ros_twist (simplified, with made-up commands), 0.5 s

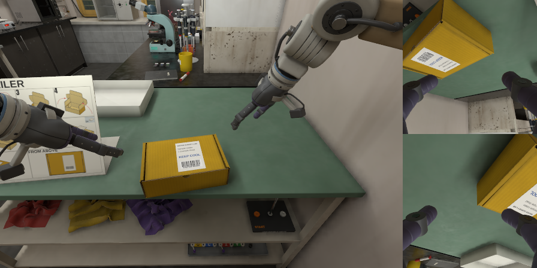R 537 -151 177, 35 24 -91, -57 82 0, 71, tips 0 -44 146, 0 43 147. L 426 189 202, 53 -37 -77, 58 82 0, 70, tips 0 44 146, 0 -43 146. Base. Head -3 38. Camera 121 -4 462, 78 -4 -62, -5 -100 0

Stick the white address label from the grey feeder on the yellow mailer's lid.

finished: true
